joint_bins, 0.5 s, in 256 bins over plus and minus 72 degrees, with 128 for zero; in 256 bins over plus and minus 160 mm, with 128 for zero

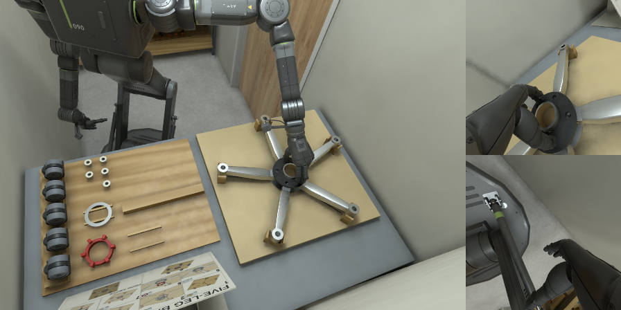R joints -21 5 -3 57 6 -66 60, -42 -211 488, -65 53 -54, 3 -69 -72, 96, tips 15 -12 123, 21 106 124, 4 106 125, -12 107 122, -28 104 102. L joints 68 107 -107 84 79 -12 27, 250 733 903, 6 6 -100, -83 -56 -9, 78, tips 12 0 124, 24 -93 126, 6 -94 125, -10 -40 66, -22 -39 60. Torso joints 364. Base. Camera 812 533 1776, -55 -1 -84, -19 98 11

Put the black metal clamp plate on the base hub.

128 128 128 128 128 128 128 255 128 128 128 128 128 128 128 128 128 128 128 128 128 128 128 141 130 121 132 98 117 159 207 129 128 128 128 128 128 128 128 128 128 128 128 128 128 128 128 128 128 128
